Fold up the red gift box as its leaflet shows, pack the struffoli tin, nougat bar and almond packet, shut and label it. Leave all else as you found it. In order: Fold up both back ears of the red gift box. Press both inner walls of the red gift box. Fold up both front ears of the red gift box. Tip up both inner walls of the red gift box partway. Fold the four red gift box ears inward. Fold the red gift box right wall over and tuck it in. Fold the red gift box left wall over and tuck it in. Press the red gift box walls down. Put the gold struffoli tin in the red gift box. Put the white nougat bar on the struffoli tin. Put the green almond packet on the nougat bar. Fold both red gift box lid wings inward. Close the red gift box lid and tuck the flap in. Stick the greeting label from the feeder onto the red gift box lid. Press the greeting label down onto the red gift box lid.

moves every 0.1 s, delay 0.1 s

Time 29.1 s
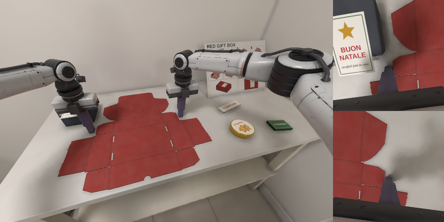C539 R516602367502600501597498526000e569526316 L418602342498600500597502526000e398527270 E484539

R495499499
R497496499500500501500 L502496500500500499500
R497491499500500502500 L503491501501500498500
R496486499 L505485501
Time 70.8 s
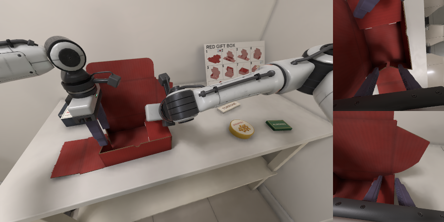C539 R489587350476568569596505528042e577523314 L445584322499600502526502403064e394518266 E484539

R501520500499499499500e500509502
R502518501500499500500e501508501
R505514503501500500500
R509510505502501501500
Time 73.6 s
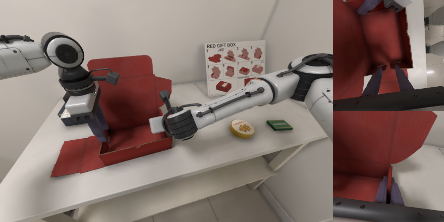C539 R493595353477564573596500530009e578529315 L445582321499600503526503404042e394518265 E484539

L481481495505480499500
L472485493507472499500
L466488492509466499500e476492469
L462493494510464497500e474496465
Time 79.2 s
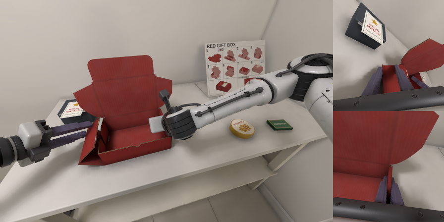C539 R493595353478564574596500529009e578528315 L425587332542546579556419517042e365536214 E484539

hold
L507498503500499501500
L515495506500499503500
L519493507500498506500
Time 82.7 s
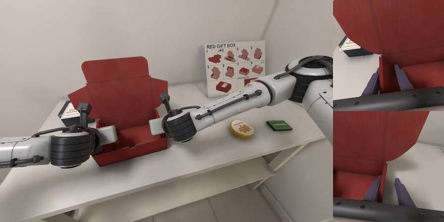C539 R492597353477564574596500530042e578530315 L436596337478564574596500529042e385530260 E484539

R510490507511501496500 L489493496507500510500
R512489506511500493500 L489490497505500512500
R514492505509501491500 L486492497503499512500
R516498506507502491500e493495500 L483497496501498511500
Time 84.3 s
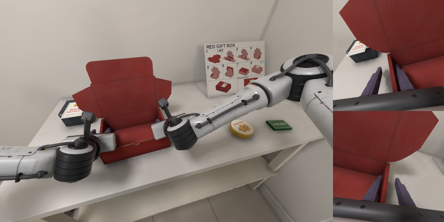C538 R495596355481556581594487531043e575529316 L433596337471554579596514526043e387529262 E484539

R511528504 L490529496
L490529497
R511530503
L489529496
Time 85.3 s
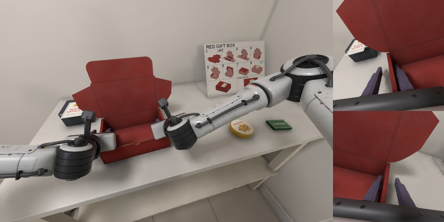C538 R495596356481556580594486532042e575529316 L433596337471556578596514525043e387529262 E484539

R495500504505502501540e489502503 L504500505506497502500
R493489504502503504540e494495501 L506491505505497498500
R496475502497504506537e504487497 L503480503502496495500
R501465494491503506500e516478492 L502470498498497491500
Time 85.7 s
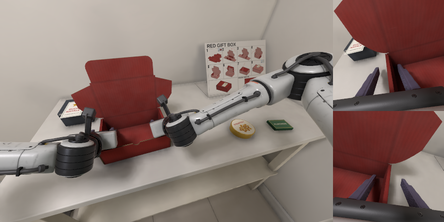C539 R494594355480558579594490532082e576527315 L435595336472558576596511527061e387529261 E484539

R505463485490501504500 L501466495494500491500
R509468479490500501500 L501466494492504493500e489475479
R518477476492500499500 L501467493492510497500
R528486477493501498500 L501471493492516500500
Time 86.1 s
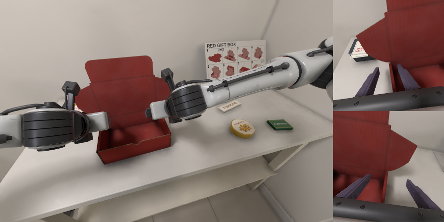C539 R496579349478569569595500530118e584518311 L435581335480568571596501527061e383520254 E484539

R539494484492501498500 L501477493492522502500
R548499492491500497500 L501481492492527503500
R556503498489500497500 L502483491493529504500
R559505501488500496500e549513464 L501484490493530504500
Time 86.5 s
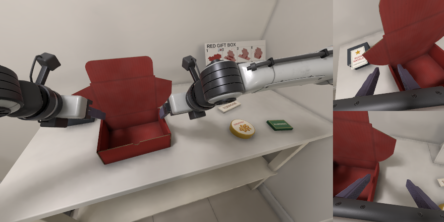C539 R512576342481577561595500530118e600518302 L436570331500576565600505495061e376516242 E484539

R561507500487500496500e541514463 L501484490493530503500
R562508498487500495500 L500484489493530503500
R562509498488501495500 L497483489493530504500
R562510498488501495500 L493482489493530504500
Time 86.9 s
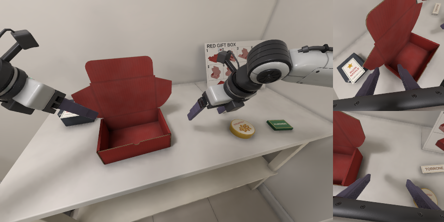C539 R539578341485588545595501530118e619525286 L436562327523583552587507451061e373517235 E484539

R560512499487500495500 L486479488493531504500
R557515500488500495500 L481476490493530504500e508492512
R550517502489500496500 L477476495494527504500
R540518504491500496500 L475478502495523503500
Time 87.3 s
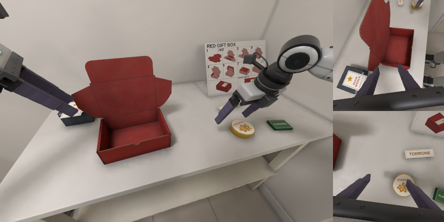C539 R565583341490596528595501530118e628532274 L430552322537589528556503417061e374516238 E484539

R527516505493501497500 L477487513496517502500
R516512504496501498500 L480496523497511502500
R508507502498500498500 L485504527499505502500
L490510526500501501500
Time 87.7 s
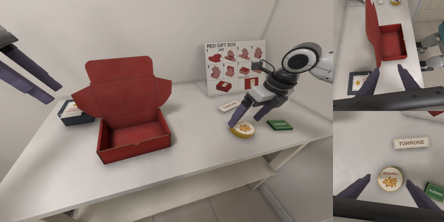C539 R578589342494598517595501530118e628534272 L420545327540591512531499405061e383513250 E484539

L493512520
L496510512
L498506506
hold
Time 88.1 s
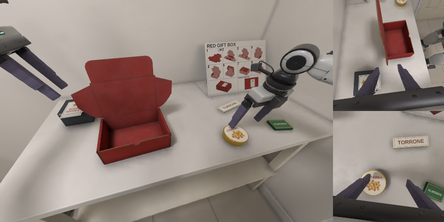C539 R579590342495599516595500530118e628534273 L417549335540591511530498405061e388514257 E484539

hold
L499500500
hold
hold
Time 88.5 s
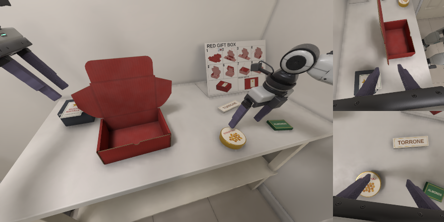C539 R579590342495599516595500530118e628534273 L417550336539591511530499405061e388514257 E484539

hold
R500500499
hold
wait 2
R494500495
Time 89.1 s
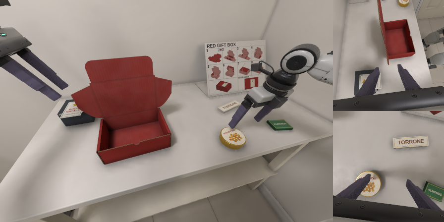C539 R579590342495599516595500530118e628534273 L417550336539591511530499405061e388514257 E484539

R487500488
R477500480
R471501475
R474506478
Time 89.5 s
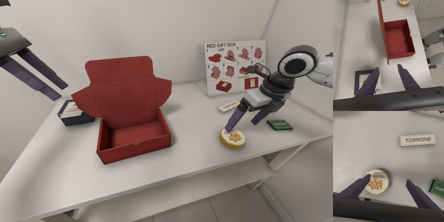C539 R571590336495598517595500530118e628534273 L417550336539591511530499405061e388514257 E484539

R481512484
R490519491
R497521497
R500517499
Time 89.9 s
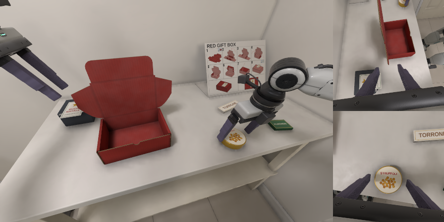C539 R564596330495599516595500530118e628534274 L417550336539591511530499405061e388514257 E484539

R500511500
R500506501
hold
hold
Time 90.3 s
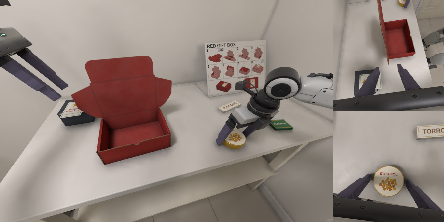C539 R564600330495599516595500530118e628535274 L417550336539591511530499405061e388514257 E484539

hold
R500500500500500500474
hold
hold
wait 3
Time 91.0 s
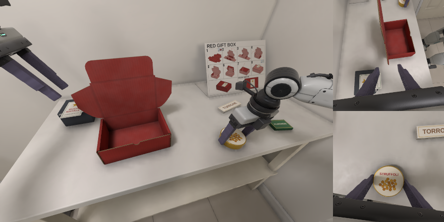C539 R564600330495599516595500530093e628535274 L417550336539591511530499405061e388514257 E484539

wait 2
R500496500500500500496
R500492499
R497484499e498493501
R493477499
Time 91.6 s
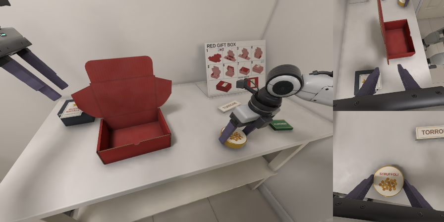C539 R564598329495599516595500530093e628535274 L417550336539591511530499405061e388514257 E484539

R485471499500500500505
R477469501
R467471506
R458475511
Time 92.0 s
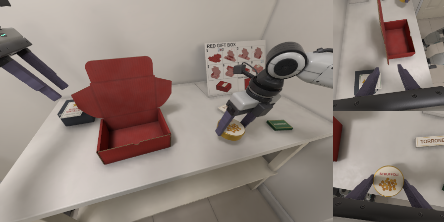C539 R556585330495599516595500530092e625530279 L417550336539591511530499405061e388514257 E484539

R452482517e464473537
R448488522e459475536
R447491522e456479533
R447492519
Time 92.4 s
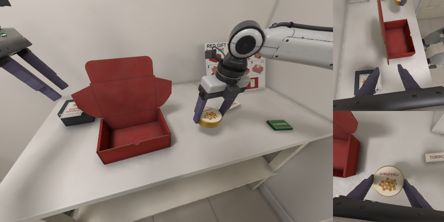C539 R535578338495599516596500530092e609518295 L417550336539591511530499405061e388514257 E484539

R447493511
R445496503
R445498495e455489516
R444499488e454489512
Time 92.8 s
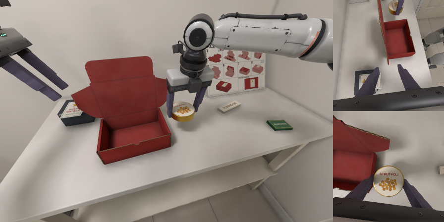C539 R511576341495599516596500530092e588512307 L417550336539591511530499405061e388514257 E484539

R444499485e453491509
R444500484e450495507
R447504485e452498504
R451509486e455501502
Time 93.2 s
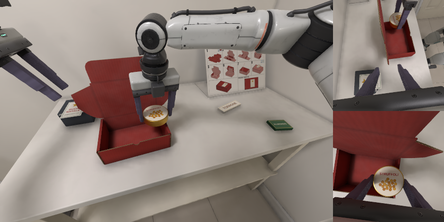C539 R483576334496599516596499530092e561508312 L417550336539591511530499405061e388514257 E484539

R460516489
R470523492
R482530496
R492533498
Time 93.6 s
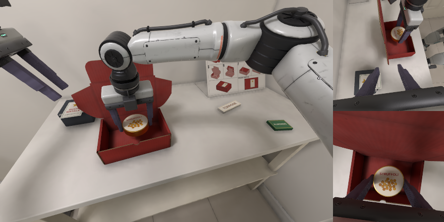C539 R470584330495599516595500530092e549511312 L417550336539591511530499405061e388515257 E484539

R497530499
R500525500e499508502
R501518500
R500511500
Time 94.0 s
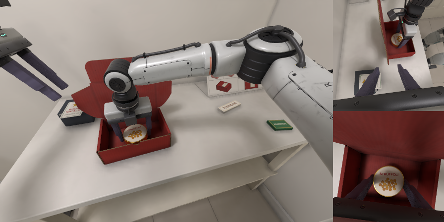C539 R469597330495599516595500530092e546517314 L417550336539591511530499405061e388514257 E484539

R500506500
R500503500
R500501500
hold
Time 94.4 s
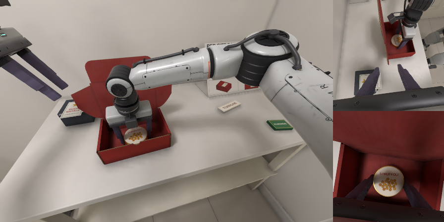C539 R469599330495599516595500530092e546518314 L417550336539591511530499405061e388514257 E484539

hold
R500500500500500500513
hold
hold
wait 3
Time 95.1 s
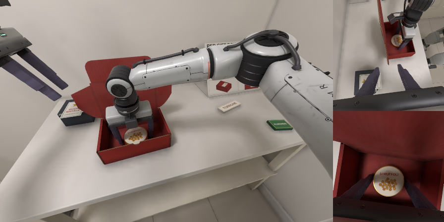C539 R469599330495599516595500530105e546518314 L417550336539591511530499405061e388514257 E484539

R501496500
R501489500
R501478499
R502468499500499500500
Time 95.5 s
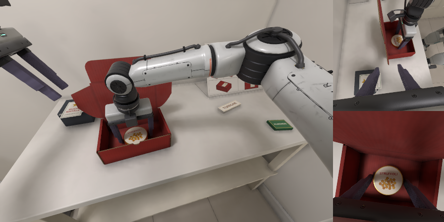C539 R469594330495599516595500530105e547516314 L417550336539591511530499405061e388514257 E484539

R509462502499496499500
R519463504498493499500
R531470508497488499500e532488498
R544481512495482497500
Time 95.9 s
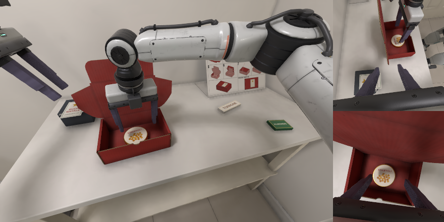C539 R475580331494599514593500538105e552512313 L417550336539591511530499405061e388514257 E484539

R552490514494479496500
R557496516494477496500
R559498517495476495500e539507496
R559499519495475494500e532506495
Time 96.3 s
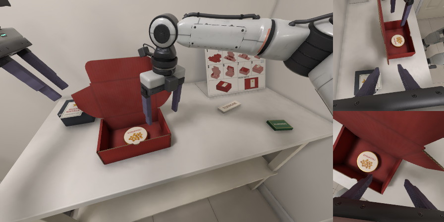C539 R498576338496600504575500566105e570513313 L417550336539591511530499405061e388514257 E484539

R558500523496475494500e527507495
R557504526496475493500e521508496
R555506529497475492500e514507497
R554507532497475492500e510507498
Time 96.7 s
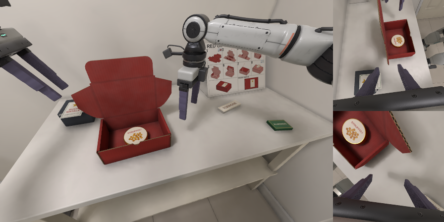C539 R524577348505600498546500589105e583516310 L417550336539591511530499405061e388515257 E484539

R554508534498475492500e508507499
R553509535499475492500e507507499
R553509535500475492500e507505498
R553509535501474492500e509505497
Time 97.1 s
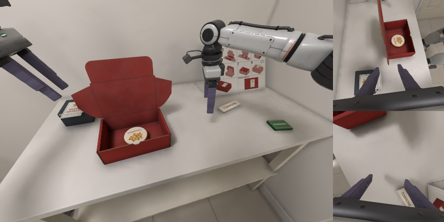C539 R548580363516599498509500600105e587520310 L417550336539591511530499405061e388514257 E484539

R553510535502474492500e510505497
R553513533502474492500e513506495
R548516528503476493500e516508494
R541518523503479494500e516510494
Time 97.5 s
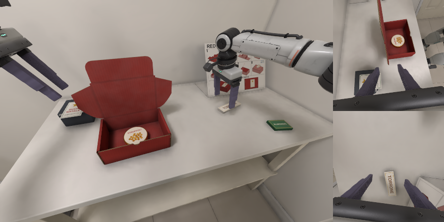C539 R571585377526596508471500596105e592522308 L417550336539591511530499405061e388515257 E484539

R530517517503484495500e513507494
R519514510502489496500
R510508505501493498500
R504504502
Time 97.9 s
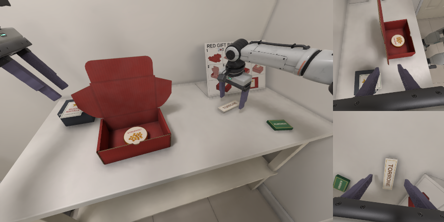C539 R583592383530594516451501587105e597525306 L417550336539591511530499405061e388514257 E484539

hold
hold
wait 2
R500503500501500500496
R500508501
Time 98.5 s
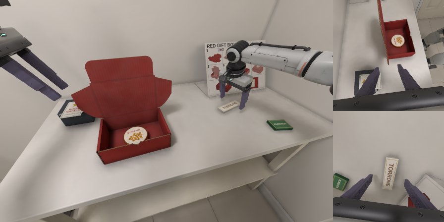C539 R583593383529594517450500587105e598526305 L417550336539591511530499405061e388514257 E484539

R500514501
R500516501500499500500
R500514500500499500496
R500509500500500500500
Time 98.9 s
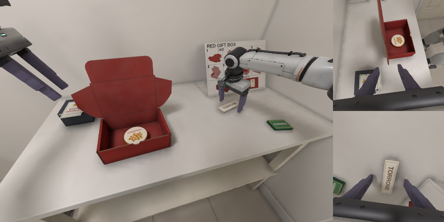C539 R583598384529594518449500586097e599528306 L417550336539591511530499405061e388514257 E484539

R500505500500500500496
hold
R500500500500500500496
hold
